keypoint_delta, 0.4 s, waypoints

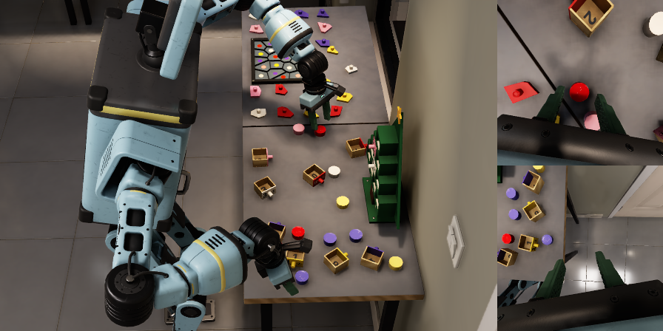R 57 1439 942, 34 94 9, 26 0 -97, 50. L 186 1586 1633, 15 98 -14, -70 0 -71, 51. Base. Camera 1639, -2 74 67, 100 3 0

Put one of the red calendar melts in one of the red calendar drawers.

R500500500 L501528500499500499498500500
